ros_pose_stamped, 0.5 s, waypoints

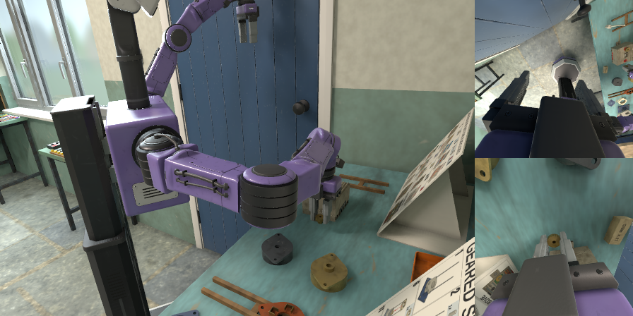R 460 -280 45, -1 0 -100, -57 82 0, 25. L 509 300 503, 0 0 -100, 0 -100 0, 94. Base. Camera 25 -925 543, 29 88 -37, 94 -34 -8
right_pose: {position: {x: 0.4599, y: -0.2805, z: 0.0455}, orientation: {x: 0.300, y: -0.954, z: 0.001, w: 0.004}}
right_gripper: {position: 0.0251}
left_pose: {position: {x: 0.5094, y: 0.2997, z: 0.5027}, orientation: {x: -1.000, y: 0.000, z: 0.000, w: 0.000}}
left_gripper: {position: 0.0940}
base: {forward: 0.0000, left: 0.0000, turn_left: 0.000}

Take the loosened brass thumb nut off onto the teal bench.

right_pose: {position: {x: 0.4596, y: -0.2803, z: 0.0188}, orientation: {x: 0.295, y: -0.955, z: 0.000, w: -0.002}}
right_gripper: {position: 0.0391}
left_pose: {position: {x: 0.5081, y: 0.2997, z: 0.5023}, orientation: {x: -1.000, y: 0.000, z: -0.001, w: 0.000}}
base: {forward: 0.0004, left: 0.0000, turn_left: -0.001}
